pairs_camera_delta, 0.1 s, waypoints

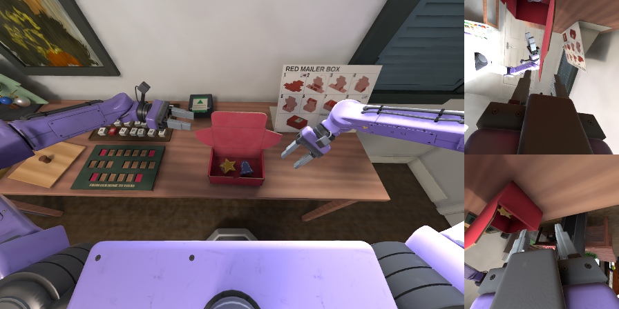R 216 19 569, -55 63 55, 78 63 6, 52. L -149 -116 533, 97 16 16, 6 -85 53, 41. Base. Head 0 58. Camera 1362, 0 -53 -85

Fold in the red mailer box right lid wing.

R: position x=+20 y=-17 z=+11 rotation rx=-13.0 ry=-0.8 rz=+17.6 grip=-4 | L: position x=+1 y=+0 z=-1 | base forward=+0 left=+0 turn_left=+0.0 | head pan=-0.1 tilt=-0.1
